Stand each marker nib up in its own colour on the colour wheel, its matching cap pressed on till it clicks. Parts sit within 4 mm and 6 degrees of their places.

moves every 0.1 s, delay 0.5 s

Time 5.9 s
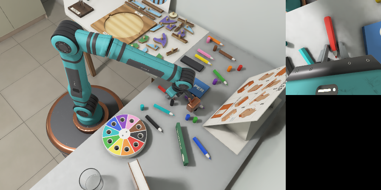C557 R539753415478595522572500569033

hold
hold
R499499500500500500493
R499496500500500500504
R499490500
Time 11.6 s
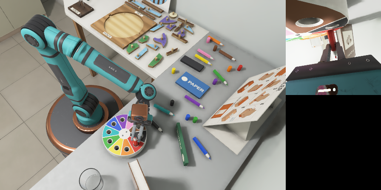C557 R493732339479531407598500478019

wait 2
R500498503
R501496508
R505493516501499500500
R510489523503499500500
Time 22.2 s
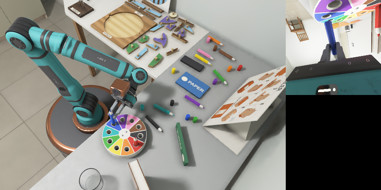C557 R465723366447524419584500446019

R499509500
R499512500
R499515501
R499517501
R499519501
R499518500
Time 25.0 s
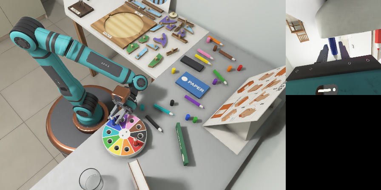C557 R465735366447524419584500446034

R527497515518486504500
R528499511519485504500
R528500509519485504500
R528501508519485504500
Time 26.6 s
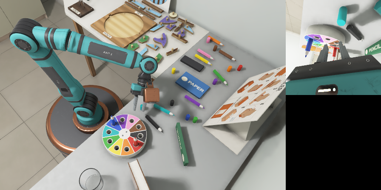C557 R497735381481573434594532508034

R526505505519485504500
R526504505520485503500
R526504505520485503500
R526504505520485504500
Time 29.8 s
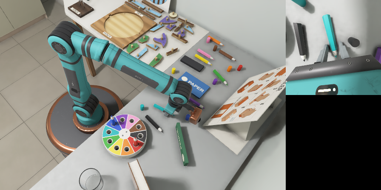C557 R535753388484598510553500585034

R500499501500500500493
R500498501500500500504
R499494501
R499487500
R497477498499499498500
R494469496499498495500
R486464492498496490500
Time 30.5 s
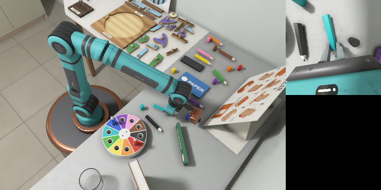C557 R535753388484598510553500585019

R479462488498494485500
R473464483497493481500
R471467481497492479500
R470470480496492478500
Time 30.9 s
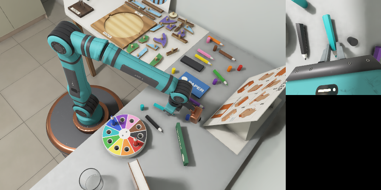C557 R535750388484598510552500585019

R469474480496491478500
R468476480496491478500
R467478480496491478500
R467480480496491478500
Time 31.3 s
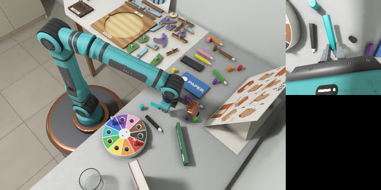C557 R529738384498600508547494588019

R466481480496491478500
R465483479496491478500
R465484479496491478500
R464485479496491478500
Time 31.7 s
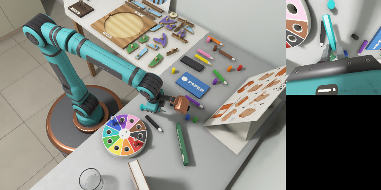C557 R519730377522597505536487593019

R463487479496491478500
R462488479496491478500
R462490479496491478500
R461491480496491478500
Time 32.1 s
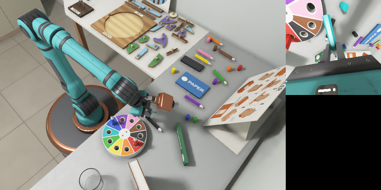C557 R509723371546589505522483596019

R460492481497490479500
R459495483497490479500
R459497485497490479500
R459500489497490478500
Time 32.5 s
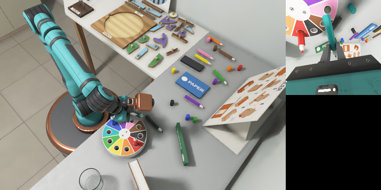C557 R497719364566575508507483598019

R459502493497490479500
R461504497498490480500
R465505501498491482500
R472506505499492485500
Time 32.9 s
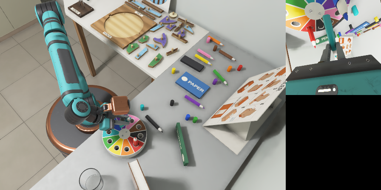C557 R482717356583554514491488599019

R478505507499493488500
R484505507500494492500
R489503506500496495500
hold
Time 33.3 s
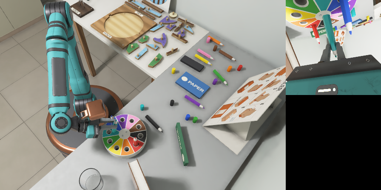C557 R471717354591536520480495598019

hold
hold
hold
R499502501
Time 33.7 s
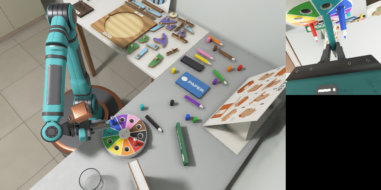C557 R462719355594522527473500596019

R498505501501499499500
R498508501
R499510501
R499512501500500500500
R499514501
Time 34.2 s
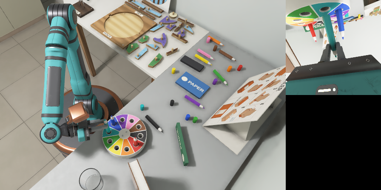C557 R461720356594520529471500596019

R499517501
R499519501
R499518501
R499516500
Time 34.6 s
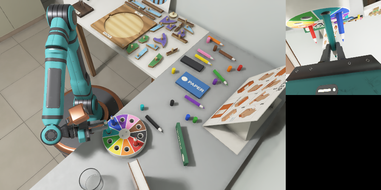C557 R461722356594519530470500595019

R499511500
hold
hold
hold
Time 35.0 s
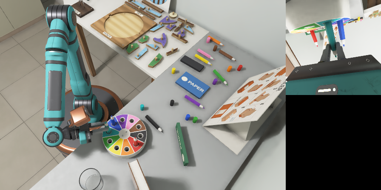C557 R461728356594519529470500595019

R499499501
hold
hold
hold
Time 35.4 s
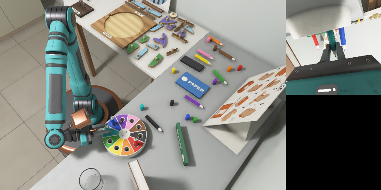C557 R461732356594519529470500595019

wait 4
R499499501500500500515
hold
hold
R500499500
R499499500
R494497499
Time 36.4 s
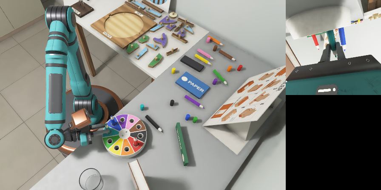C557 R461732356594519529470500595019

R488495498
R479491499501501502500
R472487502501501504500
R472483512503502507500
R477482522504503510500
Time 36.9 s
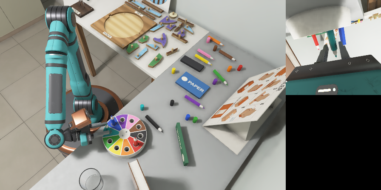C557 R461732356594519529470499595034

R489481536505504514500
R502482546506505517500
R517484553507505518500
R528487554507505519500
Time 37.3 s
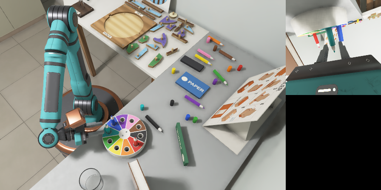C557 R453728356593522528471497596034

R534491549507505517500
R536494542506504515500
R535497535505504513500
R534499530504503511500
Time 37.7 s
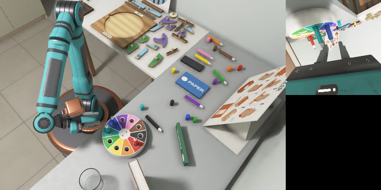C557 R451723367590534526477488596034

R534500527503503510500
R534501525503503509500
R534502523503503509500
R535503522503503508500
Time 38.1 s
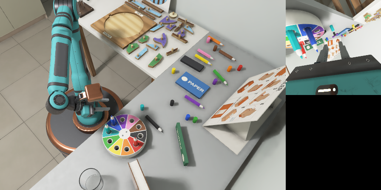C557 R462721383583550525485476596034

R535503522503502508500
R536504522503502508500
R537505522503502508500
R538506523503502508500
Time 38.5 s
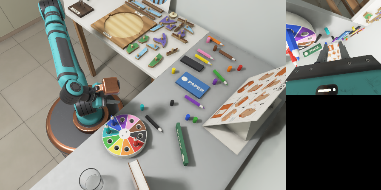C557 R474721392577559525492471595034

R540506523503502509500
R542507525502503509500
R544508526502503509500
R547508529502503510500
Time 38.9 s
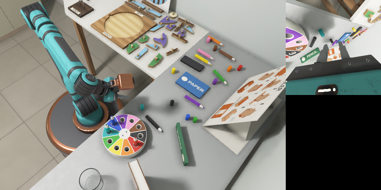C557 R485722400571566525498467594034

R550509530502503510500
R554510533502504511500
R556510535502504512500
R557511538502505512500
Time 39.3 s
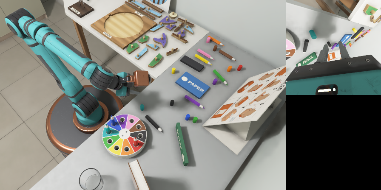C557 R500725409564573524505465593034

R558511539502505512500
R557511540501505512500
R557510540501506513500
R556509541500506513500
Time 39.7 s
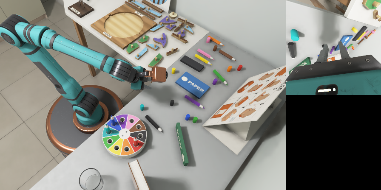C557 R514728417556579523513464592034

R555509542500507513500
R554508542500507512500
R553508542500508512500
R552508542499508513500
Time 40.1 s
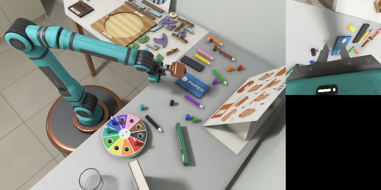C557 R533731430546586521523465591034

R552508543499508513500
R552507543499508513500
R552506543499509513500
R551506543499509513500
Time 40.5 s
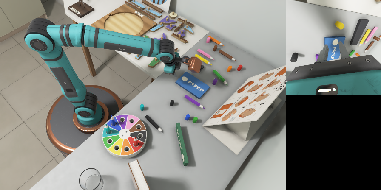C557 R551734443534592518536470588034

R551506543499509513500
R550507543499509513500
R550506543499509513500
R548506541499508512500
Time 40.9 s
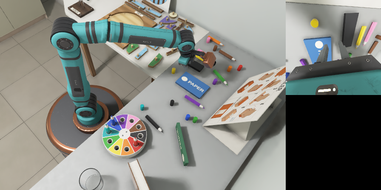C557 R569737457521597514548478585034

R544505539500507511500
R537504533500507509500
R530503527500506508500
R522501520500504506500
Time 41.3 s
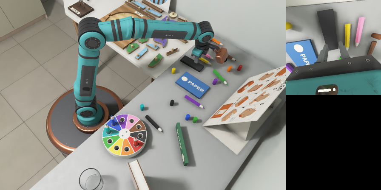C557 R586739472507599511559487579034

R515500513500503504500
R509499508
R504499504500501501500
hold
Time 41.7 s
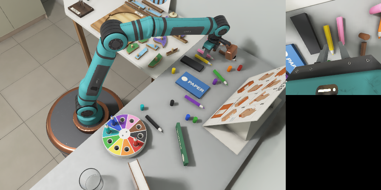C557 R600742484495599510567496574034

hold
hold
hold
hold
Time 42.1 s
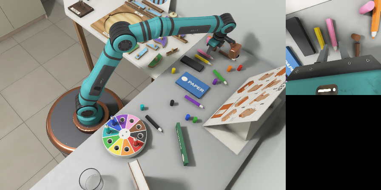C557 R606742489491599510570499572034

R498498499
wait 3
R499499499
R499506499
R499514498
R499521498
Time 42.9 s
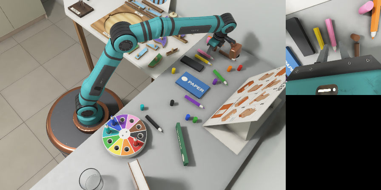C557 R606742489490599510570500572034

R499523498
R499521499
R499516499
R499509500
hold
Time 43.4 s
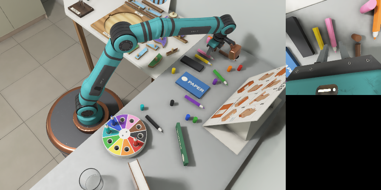C557 R606745489490599510570500572034

hold
hold
hold
R499498499500500500480
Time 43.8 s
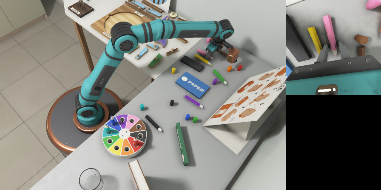C557 R606752488490599510570500572034

hold
hold
hold
hold
R499499500500500500493
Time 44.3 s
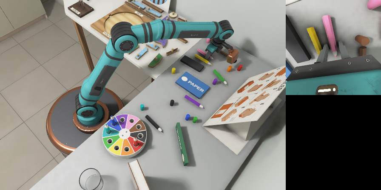C557 R606753489490599510570500572034

R499496500500500500504
R499490500
R497482497
R494473493498501499500
R487468484495502498500
R478467473491504496500
R468471461487506494500
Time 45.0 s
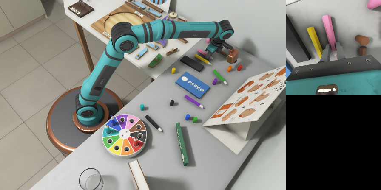C557 R606753488490599510570500572019

R460475452483507493500
R456479448481508493500
R454482446480508492500
R454485445480508492500
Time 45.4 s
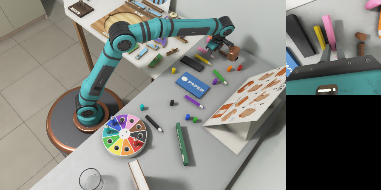C557 R603744484492600505571502570019

R453485444480508492500
R452484444480508493500
R451483445481508493500
R451482446481508493500
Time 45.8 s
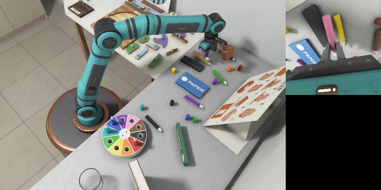C557 R592737471499599489577508564019

R451481447481508493500
R450481447481508493500
R449480448481508493500
R448480449481508493500
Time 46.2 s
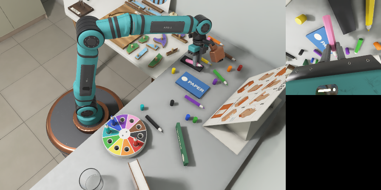C557 R577733452506594468583513554019

R447480450481508493500
R447481450481508493500
R447481451481509493500
R446482451481509493500
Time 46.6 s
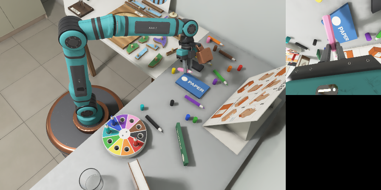C557 R561727435509585448589516543019

R446483451481509494500
R445485451482508494500
R445487452482508494500
R444489452482508493500
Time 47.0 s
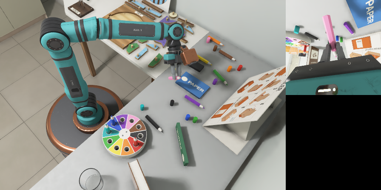C557 R544721418511571431594516531019

R444492453481509493500
R444496453481509493500
R444500454482509493500
R446505457483508494500
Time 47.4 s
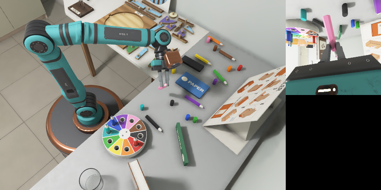C557 R527716402508555417597514519019

R451509462485507495500
R458512468487506496500
R466513474490505496500
R475511480492504497500
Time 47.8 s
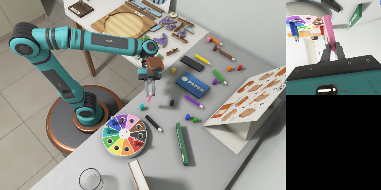C557 R509714387503536407599509507019

R483509487
R489505492497502499500
hold
hold
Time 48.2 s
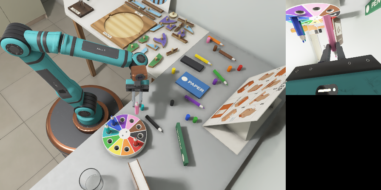C557 R493716374498520402600503498019

hold
hold
hold
hold
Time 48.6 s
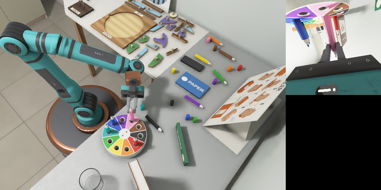C557 R488719370495514401600501495019

R499500501
R499500502
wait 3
R499502500
R498505500
R498508500
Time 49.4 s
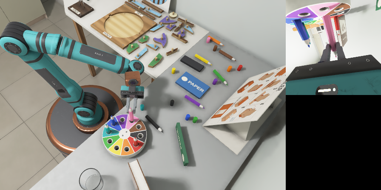C557 R488720370495514401600501495019

R499510501
R499512501
R499514501
R499517501
R499519500
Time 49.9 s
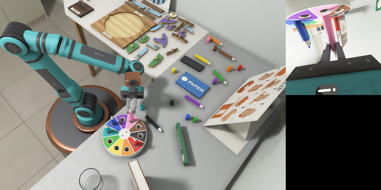C557 R488721370495514401600500495019

R499519500
R499516500
R499510501
hold
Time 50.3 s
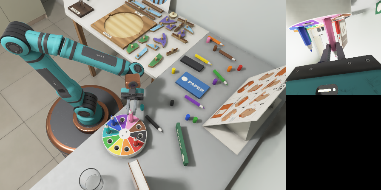C557 R488725370495514401600500495019

hold
hold
R499500500500500500515
hold
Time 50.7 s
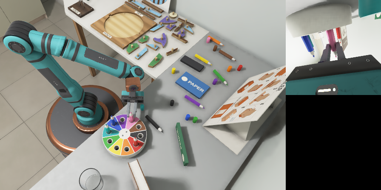C557 R488731370495514401600500495019

hold
hold
R499498501
R499497506
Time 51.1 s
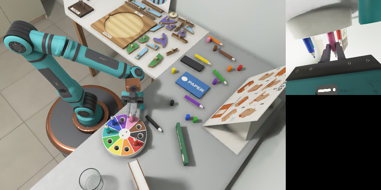C557 R488732370495514401600500495021

R500494512
R505490524502499500500
R511487535504498501500
R520486545507497502500
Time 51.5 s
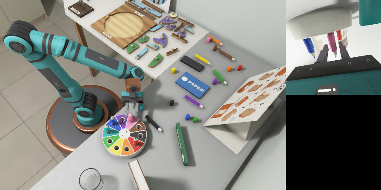C557 R488732370495514401600501495034

R529487552511496503500
R536489556514496504500
R541492557515495505500
R544495557516495506500
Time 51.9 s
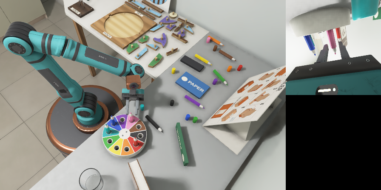C557 R488731374495515401600501495034

R546498557517494506500
R547499556517494506500
R547501556518493506500
R548501555518493507500
